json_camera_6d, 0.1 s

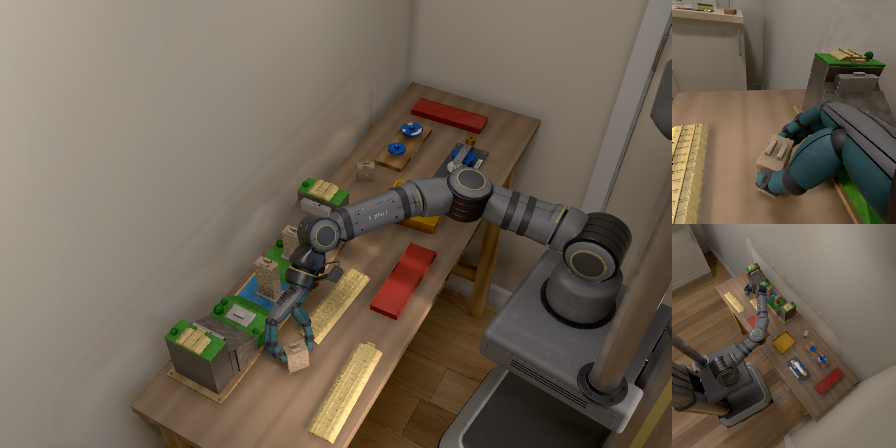R -75 228 1254, 26 95 17, -91 30 -28, 38, tips 13 13 105, 17 63 105, 3 63 105. Base. Camera 1095, -2 -70 -71
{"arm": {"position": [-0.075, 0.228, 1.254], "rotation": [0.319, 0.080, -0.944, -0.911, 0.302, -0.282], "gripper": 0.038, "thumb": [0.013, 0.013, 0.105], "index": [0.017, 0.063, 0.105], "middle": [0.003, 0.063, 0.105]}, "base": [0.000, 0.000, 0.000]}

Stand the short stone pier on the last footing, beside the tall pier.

{"arm": {"position": [-0.075, 0.229, 1.254], "rotation": [0.319, 0.081, -0.944, -0.910, 0.304, -0.281], "gripper": 0.023, "thumb": [0.013, 0.019, 0.104], "index": [0.018, 0.059, 0.104], "middle": [0.003, 0.061, 0.105]}, "base": [0.000, 0.000, 0.000]}
